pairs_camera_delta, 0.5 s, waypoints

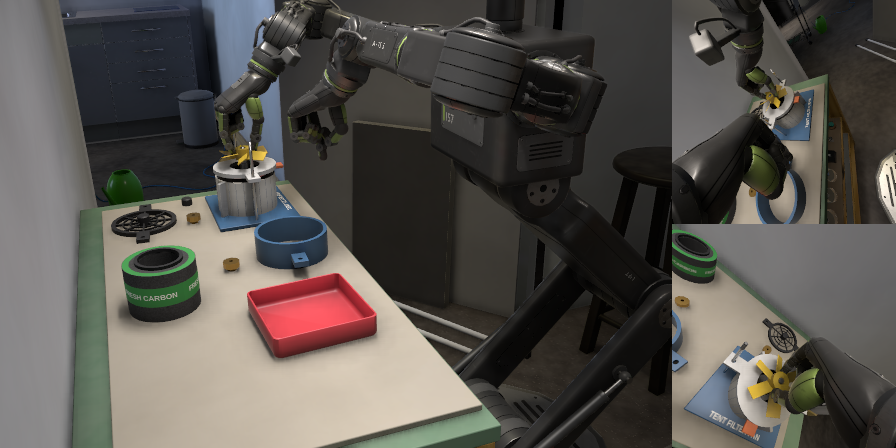R -176 -145 1298, 6 92 38, -94 18 -29, 12, tips 15 28 125, 15 65 126, 7 45 63, -10 43 56, -22 41 51. L -24 -119 1177, 4 92 39, 79 21 -57, 0, tips 21 -44 80, 18 -46 124, 6 -44 74, -10 -40 66, -22 -39 60. Base. Camera 486, -4 -92 -38

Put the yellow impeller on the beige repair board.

R: position x=-1 y=-1 z=+0 rotation rx=-1.1 ry=-12.3 rz=-5.0 grip=-12 thumb thumb_x=+4 thumb_y=+30 thumb_z=-11 index index_x=+5 index_y=-28 index_z=-12 middle middle_x=+0 middle_y=+0 middle_z=+0 ring ring_x=+0 ring_y=+1 ring_z=+0 little little_x=+1 little_y=+0 little_z=+1 | L: position x=+0 y=+0 z=+1 thumb thumb_x=+0 thumb_y=-1 thumb_z=+0 index index_x=+0 index_y=-1 index_z=+1 middle middle_x=+0 middle_y=+0 middle_z=+0 ring ring_x=+0 ring_y=+0 ring_z=+0 little little_x=+0 little_y=+0 little_z=+0 | base forward=+0 left=+0 turn_left=+0.0
